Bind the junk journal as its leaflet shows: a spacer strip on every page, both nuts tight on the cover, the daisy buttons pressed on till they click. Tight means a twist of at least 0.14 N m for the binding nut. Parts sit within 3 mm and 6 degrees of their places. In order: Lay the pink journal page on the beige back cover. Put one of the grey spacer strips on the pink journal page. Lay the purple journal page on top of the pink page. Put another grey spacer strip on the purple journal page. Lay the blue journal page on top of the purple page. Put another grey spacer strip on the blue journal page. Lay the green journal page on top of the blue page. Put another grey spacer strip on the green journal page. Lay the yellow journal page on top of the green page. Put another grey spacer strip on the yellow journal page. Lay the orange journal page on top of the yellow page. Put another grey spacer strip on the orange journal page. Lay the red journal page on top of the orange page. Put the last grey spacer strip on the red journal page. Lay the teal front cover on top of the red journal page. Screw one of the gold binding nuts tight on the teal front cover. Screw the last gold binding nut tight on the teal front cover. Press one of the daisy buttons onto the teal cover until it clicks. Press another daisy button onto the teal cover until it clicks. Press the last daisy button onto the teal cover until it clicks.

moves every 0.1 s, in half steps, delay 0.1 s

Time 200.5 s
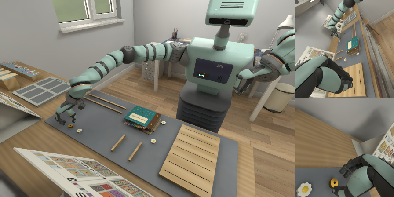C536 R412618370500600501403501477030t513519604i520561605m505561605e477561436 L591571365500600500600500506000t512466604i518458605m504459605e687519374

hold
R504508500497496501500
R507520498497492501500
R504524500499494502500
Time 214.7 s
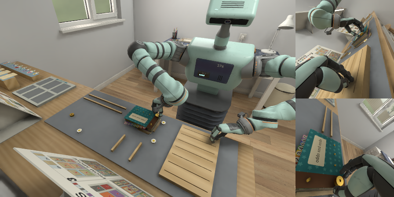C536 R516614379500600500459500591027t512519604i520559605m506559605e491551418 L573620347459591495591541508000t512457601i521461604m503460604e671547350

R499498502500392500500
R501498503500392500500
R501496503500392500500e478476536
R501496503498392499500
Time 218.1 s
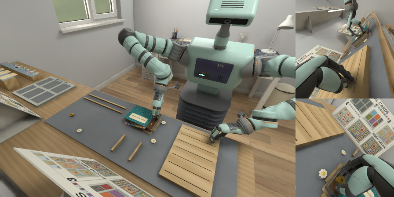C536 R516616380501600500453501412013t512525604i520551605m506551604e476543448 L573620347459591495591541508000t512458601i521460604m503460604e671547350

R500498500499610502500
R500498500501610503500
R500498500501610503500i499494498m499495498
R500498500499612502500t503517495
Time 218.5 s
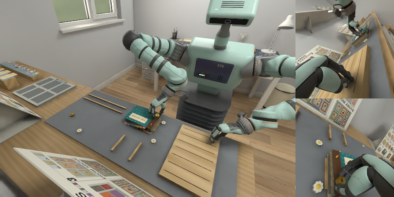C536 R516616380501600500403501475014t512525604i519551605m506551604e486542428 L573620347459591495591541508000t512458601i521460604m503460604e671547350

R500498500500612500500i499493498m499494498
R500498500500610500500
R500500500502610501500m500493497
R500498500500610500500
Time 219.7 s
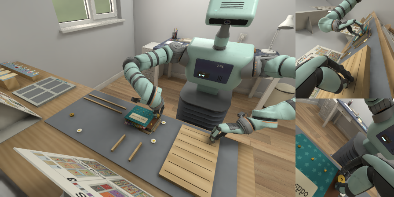C536 R516616379499600500562501579013t513527604i521552605m505552604e482575427 L573620347459591495591541508000t512458601i521460604m502461604e671547350

R500500500499612497500 L501504503
R500500500501610498500e504598563
R500500500500610500500
R500500500500612500500
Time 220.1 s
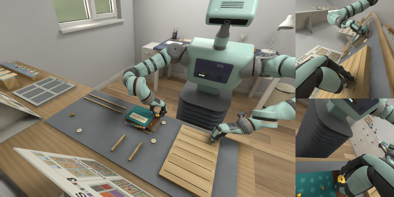C536 R516616380500600500600500507013t514526604i520552605m505552604e480596441 L573620347459591495591541508000t512458601i522459605m503460604e671547350

R500500500498610499500e526576550
R500500500498610499500
R500500500498612499500e516542536 Li499500500
R500498500498610499500
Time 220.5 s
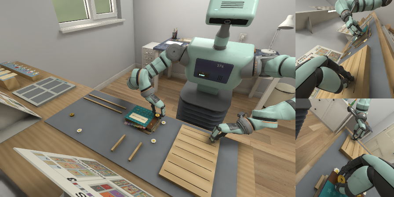C536 R516616380499600500572501431013t513526604i520552605m505551604e485612452 L573620347459591495591541508000t512458601i522459605m503460604e671547350

R500498500498584499500
R501498498498540499500
hold
R500498500500502500500t501514496m500495498
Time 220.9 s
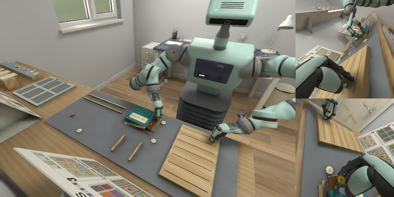C536 R516616380500600500521500402014t513525604i520551605m505551604e486615456 L573620347459591495591541508000t512458601i521459605m503460604e671547350

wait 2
Rt501508498i499497499m500498499
Rt501500500i500501500m499500500
Rt500499500m500501500
Rt500498500i500502500m500502500
Rt500498500i500502500m500502500
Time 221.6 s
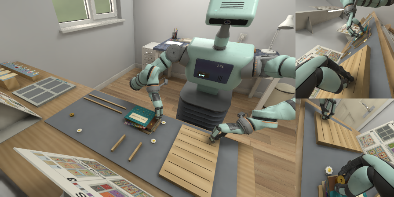C536 R516616380500600500520500402017t513523604i520553605m505552604e486615456 L573620347459591495591541508000t512458601i521459605m503460604e671547350

Rt500497500i500503500m500503500
Rt500496500i500504500m500503500
Rt500496500i500503500
Rt499496500
Rm500501500
hold
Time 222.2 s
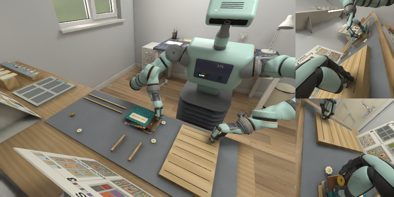C536 R516616379500600500520500402024t513520604i520557605m505556604e486615456 L573620347459591495591541508000t512458601i521459605m503460604e671547350

R502494501
R502490501
R502488501499500502500t500501500i500502500m500501500
R502488501499474502500t500502500m500502501
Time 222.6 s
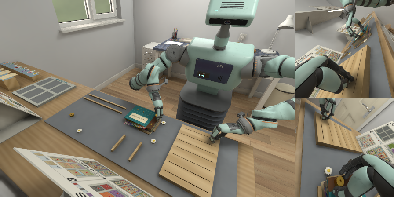C536 R516615379500600500521500402027t512518604i520557605m505556604e486615455 L573620347459591495591541508000t512458601i521459605m503460604e671547350

R500494500502430501500
R500498500502402501500
R500498500501392498500
R499496502501390498500m501501500
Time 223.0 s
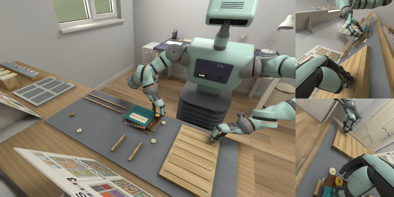C536 R516614379498600500569501427027t513519604i520559605m505558605e483611453 L573620347459591495591541508000t512458601i521459605m503460604e671547350

R499496502500392500500
R502496501500392500500e490428443
R502496501501392498500
R502496501500390500500
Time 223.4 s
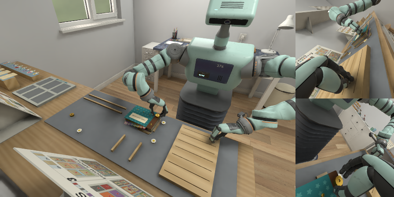C536 R516614380499600500600501503027t513520604i520559605m506559605e479597444 L573620347459591495591541508000t512458601i521459605m503460604e671547350

R500498500499392502500
R500496500500392500500
R502496501500392500500
R502498501499392502500
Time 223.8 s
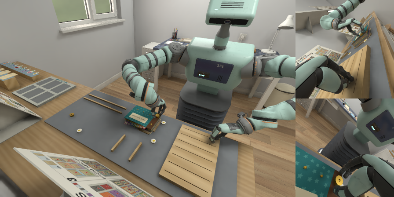C536 R516614379500600500573500568027t513520604i520559605m506559605e481576430 L573620347459591495591541508000t512458601i521459605m503460604e671547350

R501498503499390502500
R501496503502390501500
R502498501502390501500e537436469
R502498501499390502500
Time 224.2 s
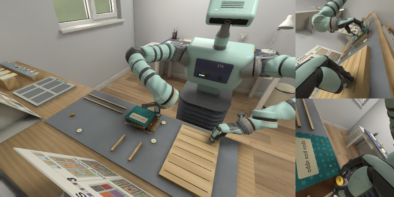C536 R516614379500600500499500600027t513520604i520559605m506559605e488557419 L573620347459591495591541508000t512458601i521459605m503460604e671547350

R501498503500390500500
R499498502500390500500
R499498502500392500500
R501498503500394500500e489474524
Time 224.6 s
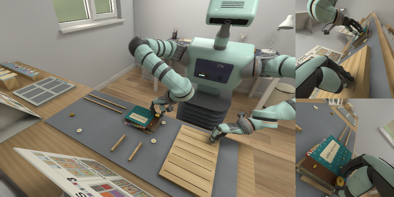C536 R516614379500600500419500558027t513520604i520559605m506559605e493545418 L573620347459591495591541508000t512458601i521459605m503460604e671547350

R501498503500392500500
R499496502500392500500
R500496500500392500500
R502498501500392500500
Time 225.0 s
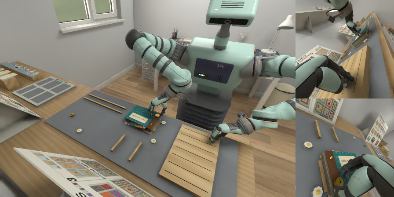C536 R516614379499600500402499479027t513520604i520559605m506559605e489539426 L573620347459591495591541508000t512458601i521459605m503460604e671547350

R501498503500394500500
R499498504501394498500
R497498501501392498500
R497498501501392498500
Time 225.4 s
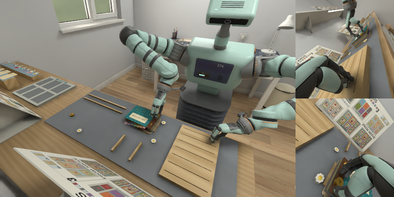C536 R516614380499600501449500414027t513520604i520559605m506559605e479539443 L573620347459591495591541508000t512458601i521459605m503460604e671547350

R499498502501392498500
R498500499499418497500
R496508499498462495500
R498510499
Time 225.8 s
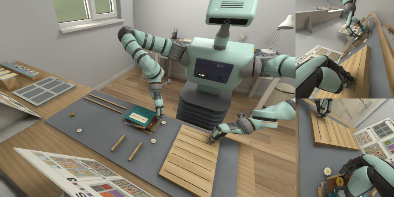C536 R516614379498600500515500401027t512520604i520559605m506559605e474542459 L573620347459591495591541508000t512458601i521459605m503460604e671547350

hold
R500500500500502500500
hold
Lt497506501
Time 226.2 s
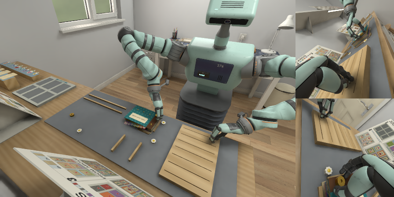C536 R516616379499600500516500401027t513520604i520559605m506559605e474543459 L573620347459591495591541508000t512458601i521459605m503460604e671547350

Rt500504500i500495500m500495500
hold
Ri500495500
Rt500504500i500496500m500496500
Rt500504500
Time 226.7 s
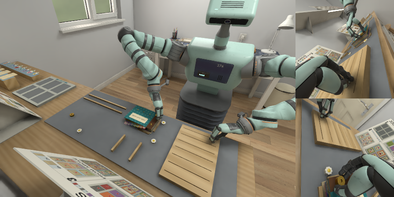C536 R516616380499600500516500401020t513522604i520555605m506555605e474543459 L573620347459591495591541508000t512459600i521459605m503460604e671547350

Rt500504500
Ri499498499
Rt501512497i499494498m499495498
Rt502519494i498491497m499491496
hold
Ri499491498
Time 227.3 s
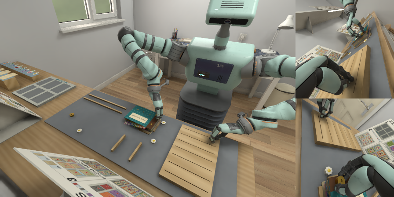C536 R516616380499600500516500401014t512524604i520551605m505551605e474543459 L573620347459591495591541508000t512459600i521459605m503460604e671547350

R500500500501502498500t502516495i499492498
R500500500503526499500m500493498
R499500502502570501500t501509498i499496499m500496499
R500500500499600502500m500497499
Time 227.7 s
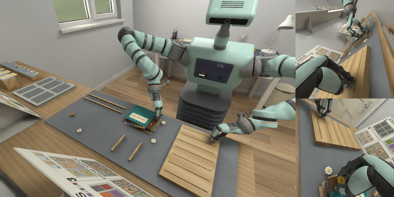C536 R516616380500600501509501400013t512525604i520550605m505551605e474543458 L573620347459591495591541508000t512459600i521459605m503460604e671547350

R502500501497610501500t501504499i499498499m500498499
R502500501497612501500i499499499e538486399 Lm500499501
R502500501499612502500t501503500m500499500
R502500501501610503500t502506498m500497499
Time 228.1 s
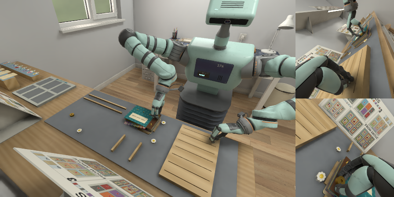C536 R516616379501600500435501424015t511524605i520551605m506552605e478542442 L573620347459591495591541508000t512459600i521459605m503460604e671547350

R502500501501610503500t503510497i499496499m500496498
R502500501501610503500t503511497m499495498
R502500501499610502500t503513497i499494499m499494498
R502500501500610500500t503517495i499493498m499492497
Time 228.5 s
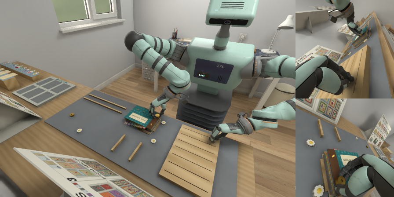C536 R516616380500600500400500496014t512524604i520550605m506552605e489542425 L573620347459591495591541508000t512459600i521459605m503460604e671547350

R502500501500610500500
R502500501500612500500t503514496m500493497
R502500501500610500500t503511497i499494498e496552488
R502500501500610500500t503509497i499495498m500494497 Lt496506502
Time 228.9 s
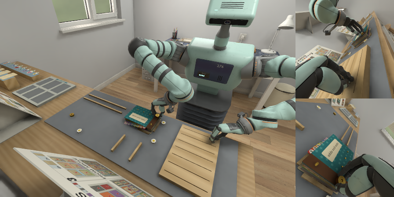C536 R516616379500600500430500571013t512526604i520551605m505552605e492548418 L573620347459591495591541508000t512459600i521459605m503460604e671547350

R502500501500610500500t503508498m500494498
R502500501500610500500t502507498
R502500501500610500500t501508498m500493498
R502500501500610500500i498493498m500493497e465594540
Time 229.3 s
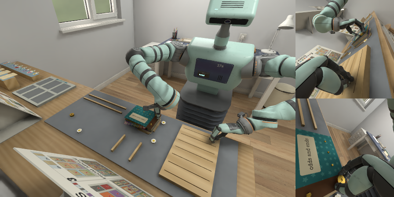C536 R516616380500600500505500600014t513526604i521552605m505553605e488560420 L573620347459591495591541508000t512460600i521459605m503460604e671547350

R500500500500610500500t500509497 Lm500499501
R500500500501612498500t500508498m500494498
R500500500498612499500
R500500500500610500500t500510497e495600564
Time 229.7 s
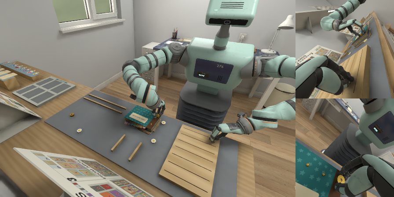C536 R516616380500600500577500564014t513525604i520552605m506552605e481580431 L573620347459591495591541508000t512460600i521459605m503460604e671547350

R500500500500610500500
R500500500498612499500t500508498i499495499m499496498
R500500500498612499500
R500500500501610498500e525576548
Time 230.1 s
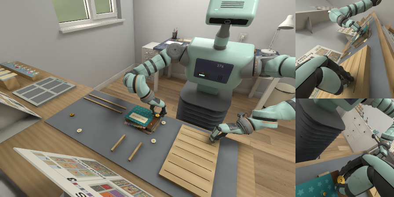C536 R516616380499600500599501486014t513524604i520551605m506551605e481600445 L573620347459591495591541508000t512460600i521459605m503460604e671547350

R501500498501610498500
R498500499500612500500
R500500500499612502500e508522529
R500500500498586499500
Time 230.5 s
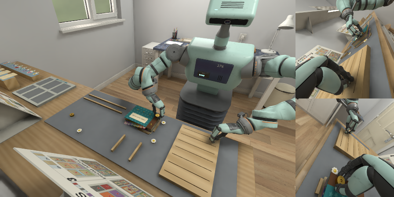C536 R516616380500600501556501417014t512524604i520551606m505551605e485613454 L573620347459591495591541508000t512460600i521459605m503460604e671547350

R500498500496540499500
R500498500498510499500
Rt502508498
hold
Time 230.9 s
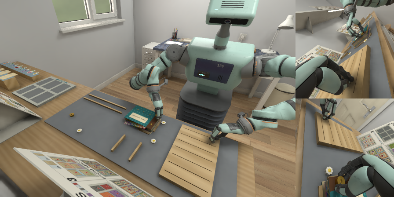C536 R516616380500600500521500402014t511524604i520551606m505551605e486614456 L573620347459591495591541508000t512460600i521459605m503460604e671547350

Rt501505499i500497499m500498499
Rt500501500i500499500m500499500
Rt500499500i500501500m500501500
Rt500499500i500502500m500502500
Rt500498500i500503500m500503500
Rt500497500i500503500m500503500
Rt500494500i500507500m500505500
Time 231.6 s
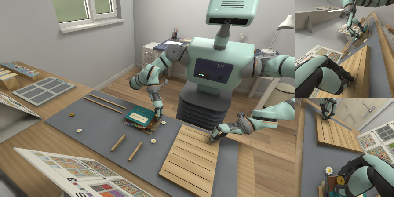C536 R516616379500600500521500402018t512522605i520553606m505553605e486614456 L573620347459591495591541508000t512460600i521459605m503460604e671547350

Rm500505500
Rt501495500
Rt501496500
hold
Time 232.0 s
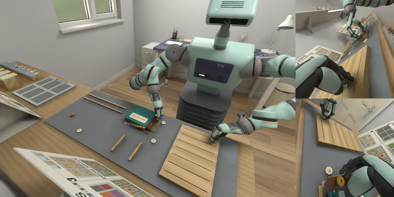C536 R516616379500600500521500402029t512518604i520559606m505559605e486614456 L573620347459591495591541508000t512460600i521459605m503460604e671547350

R501496503 Lt497506502
R501492503
R500488500499500502500t500503500
R500488500499486502500t500505500i499498500m500499500
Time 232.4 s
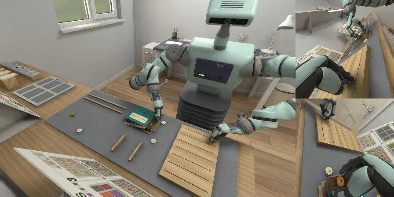C536 R516615380500600500521500402031t513515604i520559606m505559605e485614456 L573620347459591495591541508000t512460600i521459605m503460604e671547350

R502492501500446500500t500501500i499500500m501500500
R500496500500408500500t500502500
R499498502500394500500m500501500
R499498502500392500500
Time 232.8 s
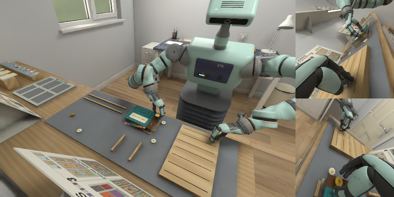C536 R516614379499600500564501423028t513519604i519559606m506559605e484611454 L573620347459591495591541508000t512460600i521459605m503460604e671547350

R500496500501390498500e481440450
R500496500501390498500
R500496500500392500500
R502496501500392500500
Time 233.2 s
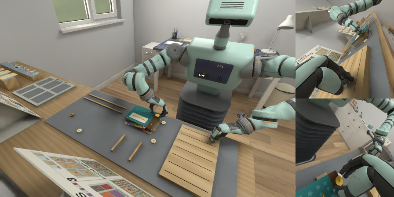C536 R516614380500600500600500496028t513519604i519559606m505560605e479598445 L573620347459591495591541508000t512460600i521459605m503460604e671547350

R502496501500392500500
R500496500499392502500
R500496500499392502500
R502498501500392500500
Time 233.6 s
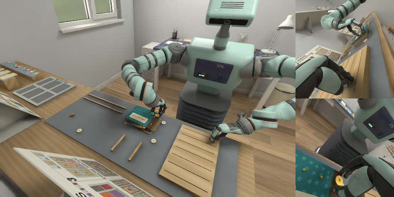C536 R516614379500600500571500571028t513519604i519559606m505560605e480578431 L573620347459591495591541508000t512460600i521459605m503460604e671547350

R503498503500390500500
R501498503499390502500
R502498501499390502500e538434467
R502498501500390500500
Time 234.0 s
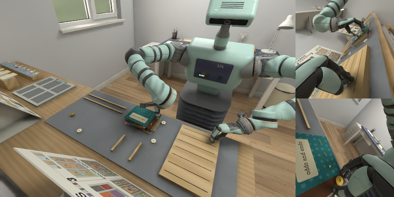C536 R516614379500600500496500600028t513519604i519559606m505560605e488558420 L573620347459591495591541508000t512460600i521459605m503460604e671547350

R501498503500390500500
R499498502500390500500
R501498503500390500500
R501498503500392500500e495468519
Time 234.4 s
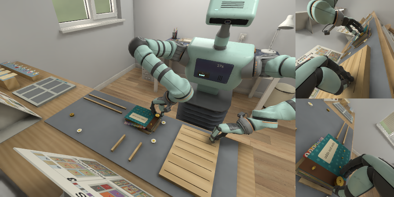C536 R516614379500600500430500571028t513519604i519559606m505560605e493546418 L573620347459591495591541508000t512460600i521459605m503460604e671547350

R500496500500392500500
R500496500500392500500e471484543
R501498503500392500500
R499498502500394500500
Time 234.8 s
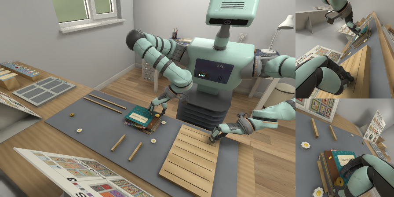C536 R516614379500600500401500485028t513519604i519559606m505560605e489540425 L573620347459591495591541508000t512460600i521459605m503460604e671547350

R499498502500394500500
R501498503501392498500
R499498502501392498500
R497498501499392497500
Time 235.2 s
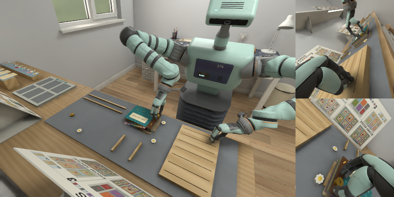C536 R516614379499600501444500417028t513519604i519559606m505560605e480540442 L573620347459591495591541508000t512460600i521459605m503460604e671547350

R497498503501392496500
R497500501499408497500
R499504497497450497500
R499510497
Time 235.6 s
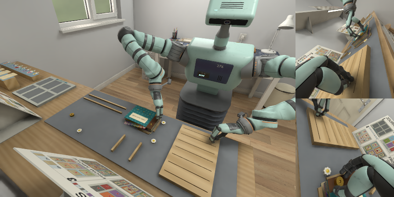C536 R516615380498600500513500401028t513519604i519559606m505560605e474543459 L573620347459591495591541508000t512460600i521459605m503460604e671547350

R500506500501498498500
R500500500501500498500
hold
hold
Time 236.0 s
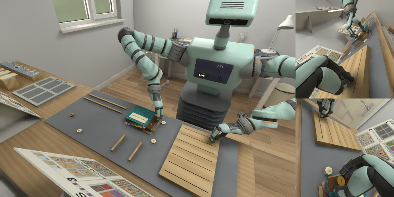C536 R516616379500600500516500401027t513520604i519559606m505560605e474544459 L573620347459591495591541508000t512460600i521459605m503460604e671547350

Rt500503500i501495500m500497500
Rt500505500i501494500m500495500
Ri500494499
Rt500505500i500496499m500495500
Rt500505500m500496500
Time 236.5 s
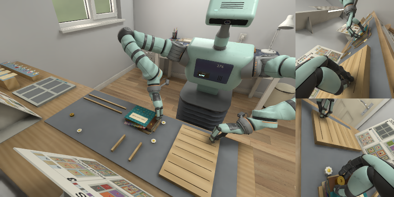C536 R516616380500600500516500401021t513522605i520554606m505556605e474544459 L573620347459591495591541508000t512460600i521459605m503460604e671547350

Rt500502499m500499500
Rt501511497i499496499m500497498
Rt502519493i498492497m500494496
Rt502522492i498490497m500492496
R500500500t502522492i499490497m499492497
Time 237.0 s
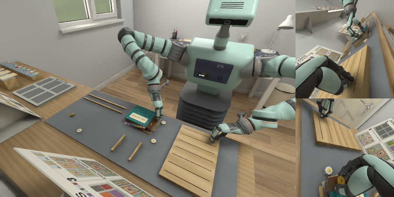C536 R516616380500600500516500401015t513524604i520551605m505552604e474544459 L573620347459591495591541508000t512460600i521459605m503460604e671547350

R500500500500514500500i499490497
R500500500500556500500
R502500501500594500500t502520493i498491497e510498444
R501500498498608499500t503518494i498492497m501494497
